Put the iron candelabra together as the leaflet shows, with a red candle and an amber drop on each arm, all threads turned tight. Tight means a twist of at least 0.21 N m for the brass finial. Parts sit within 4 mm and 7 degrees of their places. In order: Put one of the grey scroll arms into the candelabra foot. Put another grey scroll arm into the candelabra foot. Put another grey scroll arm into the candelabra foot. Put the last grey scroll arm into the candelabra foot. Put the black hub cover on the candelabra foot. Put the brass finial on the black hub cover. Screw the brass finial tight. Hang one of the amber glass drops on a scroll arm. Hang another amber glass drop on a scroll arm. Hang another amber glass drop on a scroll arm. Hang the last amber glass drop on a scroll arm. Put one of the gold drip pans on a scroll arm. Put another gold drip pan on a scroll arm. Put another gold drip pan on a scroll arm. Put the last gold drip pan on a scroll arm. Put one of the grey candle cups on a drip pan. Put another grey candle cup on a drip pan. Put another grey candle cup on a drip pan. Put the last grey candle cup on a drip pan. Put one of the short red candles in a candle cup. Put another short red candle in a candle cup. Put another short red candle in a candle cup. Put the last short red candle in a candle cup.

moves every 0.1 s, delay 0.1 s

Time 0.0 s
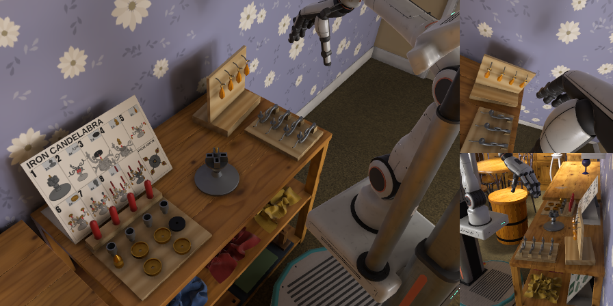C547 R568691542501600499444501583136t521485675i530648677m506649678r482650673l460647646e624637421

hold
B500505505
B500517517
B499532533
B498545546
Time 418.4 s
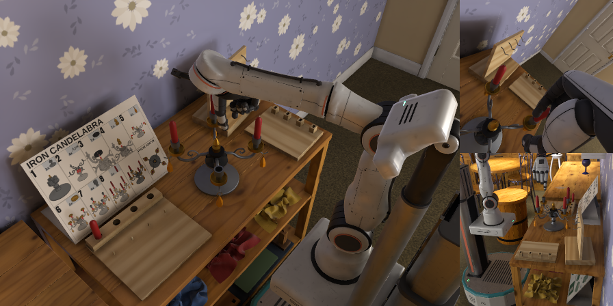C547 R500713478501600501547499588021t521537677i522597678m509562605r486557594l470556585e586656410

R446509469499481501500
R447510469499481502500
R447511469499481502500
R447513469499482502500
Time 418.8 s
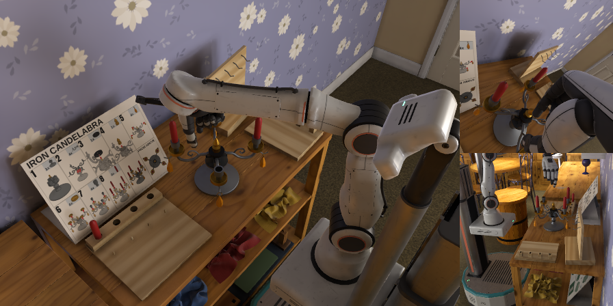C547 R477717465502600500520499598021t521537677i522597678m509562605r486557594l470556585e575657412

R447514470499482502500
R447515469499481502500
R449516470499482502500
R449517470500482502500
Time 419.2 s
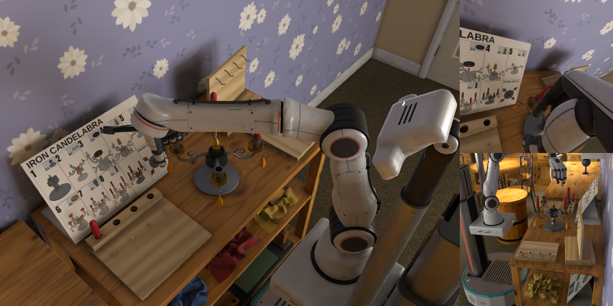C547 R453723452503600500493500600021t521537677i522597678m509562605r486557594l470556585e562660411

R449519470499482502500
R449521470499482502500
R450522472499482502500
R451525472499483503500
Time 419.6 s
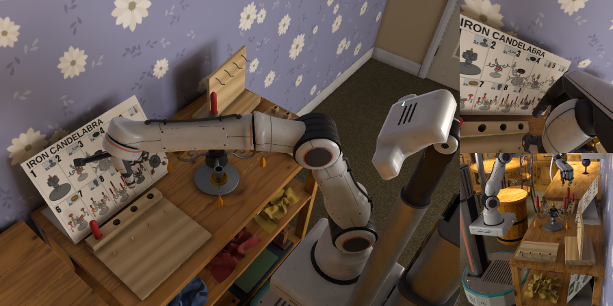C547 R430732439503600501467500594021t521537677i522597678m509562605r486557594l470556585e548666410

R453529473499484503500
R459533476500486502500
R466535481500488502500
R479530487499492503500
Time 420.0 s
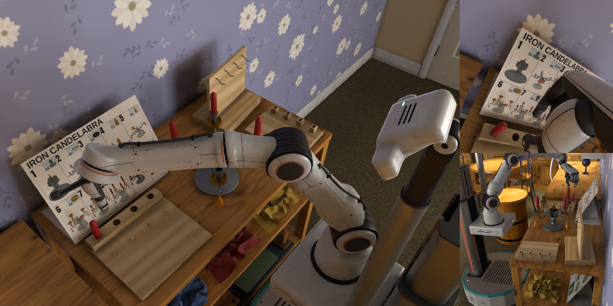C547 R409744427504600501445501584021t521537677i522597678m509562605r486557594l470556585e533675407

R491522494499496503500
R498510499
hold
hold
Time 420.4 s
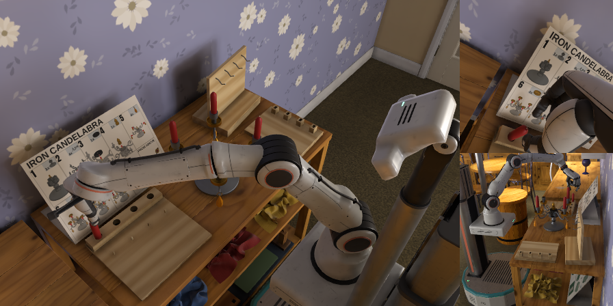C547 R403754424502600501439500579021t521537677i522597678m509562605r486557594l470556585e529678406

hold
R502509500
R502519500
R502523500
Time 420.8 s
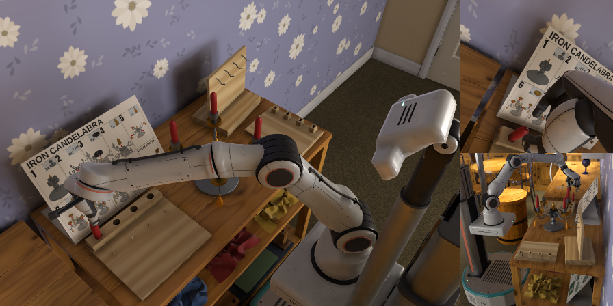C547 R403756424501600501439500579021t521537677i522597678m509562605r486557594l470556585e530678406

R501519501
R501517501
R501514500
R502508500
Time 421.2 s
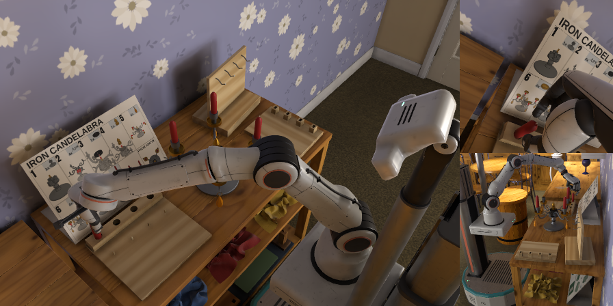C547 R403766424501600501439500579021t521537677i522597678m509562605r486557594l470556585e528679406

hold
hold
Rt500503500i500496500
Rt500505500i500494500
